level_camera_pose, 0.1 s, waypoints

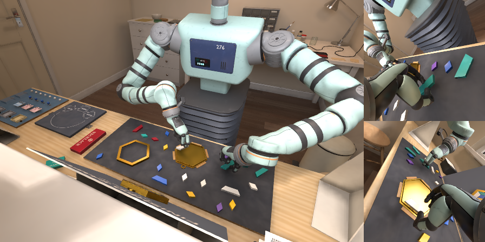R 2 504 548, -2 100 3, 53 3 -85, 15, tips 14 20 90, 14 59 92, 5 37 62. L 163 514 441, -2 100 3, 54 4 -84, 6, tips 15 -25 90, 15 -50 92, 5 -37 54. Base. Camera 543, 1 59 81, 100 -1 0
R500626387498600503553503415015t500500500i500500500m500500500 L541628360498600503554504416006t500500500i500500500m500500500 B500500500

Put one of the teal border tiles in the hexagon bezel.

R485619377500600500544500410016 L526623375499600504505504400000t501494498i501505498m500499499 B500499500
